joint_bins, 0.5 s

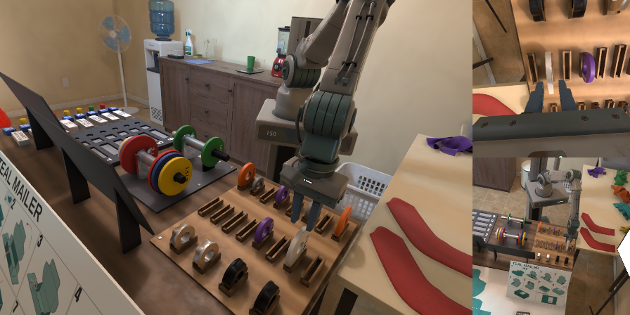R joints -23 47 -28 92 27 48 11, 617 44 118, -1 0 -100, -45 -89 0, 24. Torso joints 560. Base. Camera 1057 -21 471, -87 -16 -47, -22 97 7

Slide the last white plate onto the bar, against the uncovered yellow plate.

128 131 130 127 129 125 129 55 128 128 128 128
